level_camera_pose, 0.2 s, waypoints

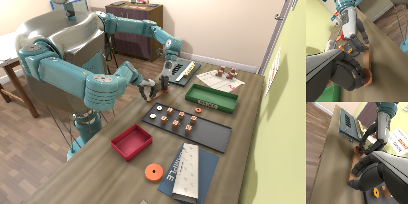R -43 593 779, 2 100 1, 90 -2 44, 18, tips 15 30 125, 24 63 125, 6 63 125. L 56 575 857, 0 100 1, 27 -1 96, 19, tips 14 -30 124, 24 -64 125, 6 -63 124. Base. Camera 623, -2 63 78, 100 3 0
R489648445502600501590498544018t500500500i500500500m500500500 L514644464500600501527499596019t500500500i500500500m500500500 B500500500

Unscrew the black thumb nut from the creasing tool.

R489650444500600500590500544021t500499500i501505501m500501501 L513644464500600500482500598004t502482494i499509497m500508497
